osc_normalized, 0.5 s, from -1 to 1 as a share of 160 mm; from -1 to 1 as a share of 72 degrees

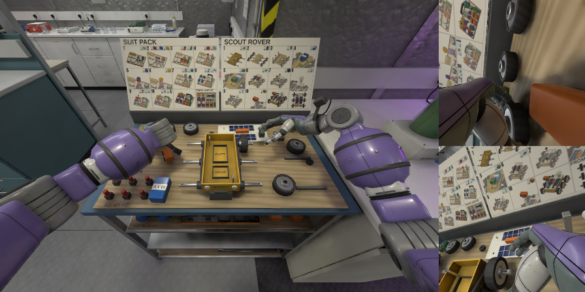R 590 -162 956, -13 82 -55, 97 -2 -25, 77, tips 15 1 124, 24 92 125, 6 93 125, -10 40 66. L 633 298 871, 1 71 -70, -100 0 -1, 63, tips 14 -9 124, 24 -87 126, 6 -87 125, -10 -40 64. Base. Head 0 45. Camera 165 0 1322, 71 0 -70, 0 -100 0

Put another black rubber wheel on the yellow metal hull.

[0.003, 0.003, 0.001, 0.000, 0.000, 0.000, -0.60, 0.000, 0.000, 0.000, 0.000, 0.000, 0.000, 0.000, 0.000, 0.000, 0.000, 0.000, 0.000, 0.011, -0.005, 0.081, -0.011, 0.000, 0.003, -0.02, -0.008, 0.153, 0.039, 0.001, -0.071, 0.006, 0.001, -0.064, 0.015, 0.000, -0.010, -0.043, 0.000, 0.000, 0.000, 0.000, 0.000]
